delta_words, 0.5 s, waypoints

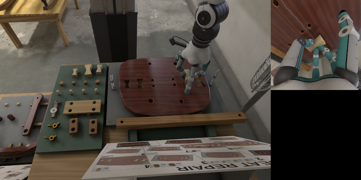R 220 500 475, -1 100 0, 100 1 6, 15, tips 0 -17 147, 89 -29 145, 9 12 146, -8 12 146, -89 -29 145. Base. Camera 1435, 0 79 61, 100 -1 0

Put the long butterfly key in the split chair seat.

R right 7 down 14 near 1 tipaway 0 close 14t500512493i500500500m503491496r496493497l500500500 B500500500
